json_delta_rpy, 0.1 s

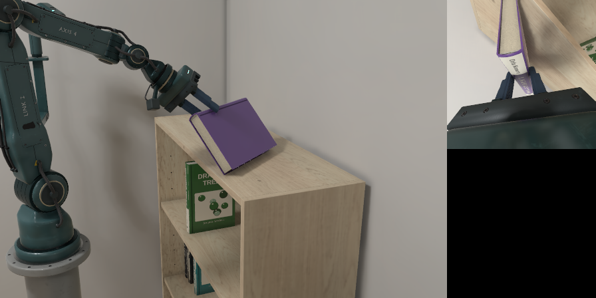R 402 60 1181, 77 -12 -63, -45 60 -66, 32. Camera 25 -1016 1438, 34 89 -30, 93 -36 0

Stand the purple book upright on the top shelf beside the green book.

{"arm": {"position": {"x": 2.5, "y": -3.5, "z": 1.8}, "rotation": {"roll": 1.9, "pitch": 1.4, "yaw": 0.1}, "grip": 0.43}}
